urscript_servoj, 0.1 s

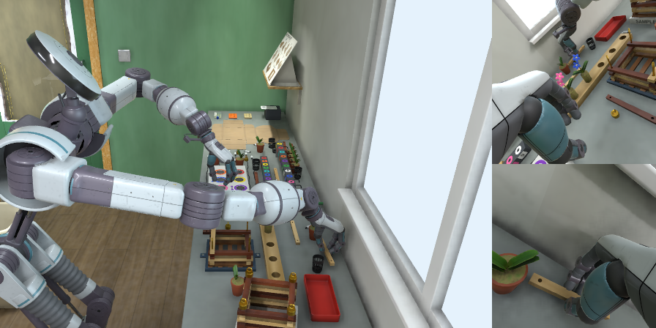R joints 110 11 -105 52 62 -49 59, 1000 4 31, 0 0 -100, 100 -1 0, 10, tips 21 40 153, 34 70 155, 9 72 154. L joints 141 77 -124 130 68 -47 35, 594 286 177, 0 0 -100, -90 44 0, 36, tips 22 -30 153, 34 -86 155, 9 -87 154. Torso joints 445. Base. Camera 594 -1276 976, 6 90 -42, 100 -5 3
servoj([1.9166, 0.1937, -1.8357, 0.9148, 1.0844, -0.8471, 1.0255]) # right
rq_move(233) # right
set_thumb([0.021, 0.040, 0.153]) # right
set_index([0.034, 0.070, 0.155]) # right
set_middle([0.009, 0.072, 0.154]) # right
servoj([2.4649, 1.3509, -2.1608, 2.2675, 1.1805, -0.8164, 0.6053]) # left
rq_move(178) # left
set_thumb([0.022, -0.030, 0.153]) # left
set_index([0.034, -0.086, 0.155]) # left
set_middle([0.009, -0.087, 0.154]) # left
set_torso([0.445])
set_base([0.000, 0.000, 0.0000])

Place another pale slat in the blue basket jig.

servoj([1.9843, 0.2351, -1.8301, 1.0125, 1.1040, -0.9067, 1.0450]) # right
rq_move(255) # right
set_thumb([0.024, 0.063, 0.145]) # right
set_index([0.032, 0.059, 0.151]) # right
set_middle([0.008, 0.062, 0.150]) # right
servoj([2.4655, 1.3518, -2.1607, 2.2693, 1.1793, -0.8176, 0.6063]) # left
set_index([0.034, -0.087, 0.155]) # left
set_middle([0.009, -0.087, 0.155]) # left
set_base([0.000, 0.000, 0.0002])
